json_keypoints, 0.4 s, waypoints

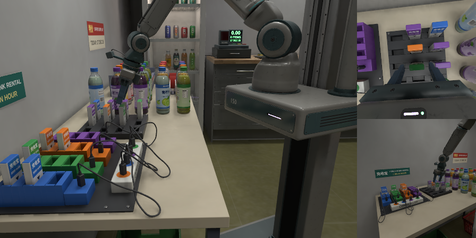R 506 -330 122, 32 -13 -94, -37 -93 0, 64. Base. Camera 706 686 357, -38 -87 -30, -92 40 0
{"arm": {"points": [467.8, -314.7, 234.4, 522.3, -290.7, 122.0, 490.7, -369.0, 121.7]}, "base": [0.0, 0.0, 0.000]}

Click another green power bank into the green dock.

{"arm": {"points": [468.0, -313.8, 189.5, 522.6, -289.9, 77.1, 491.0, -368.2, 76.8]}, "base": [0.1, 0.0, 0.000]}
